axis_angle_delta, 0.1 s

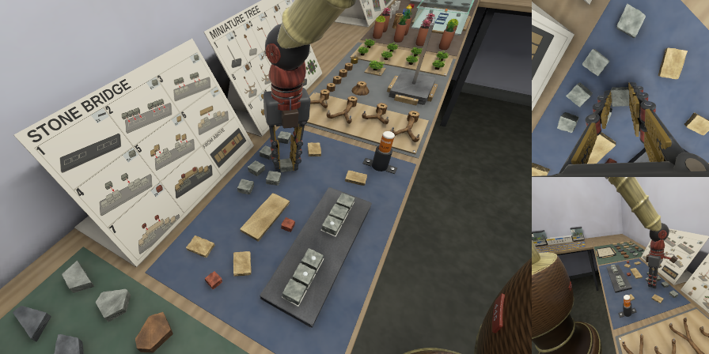R 674 -157 27, 1 0 -100, -77 -64 0, 29. Base. Camera 397 365 545, 39 -60 -70, -86 -51 -4

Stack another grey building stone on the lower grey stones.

position: -0.4 0.6 2.7; rotation: 0.02 0.02 -1.00 1.8; gripper: 2.3
base: 0.0 0.0 0.0
